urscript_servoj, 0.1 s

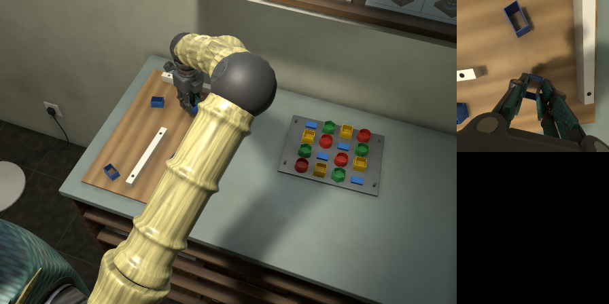R joints 127 17 34 92 -47 -54 -18, 811 -101 62, 1 1 -100, 87 -50 1, 26. Torso joints 602. Base. Camera -14 -488 1091, 54 17 -82, 31 -95 1
servoj([2.2202, 0.3024, 0.6005, 1.6055, -0.8234, -0.9416, -0.3121])
rq_move(195)
set_torso([0.602])
set_base([0.000, 0.000, 0.0000])

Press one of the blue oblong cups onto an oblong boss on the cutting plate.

servoj([2.2470, 0.3304, 0.5991, 1.6138, -0.8196, -0.9660, -0.3496])
rq_move(198)
set_base([0.000, 0.000, 0.0002])
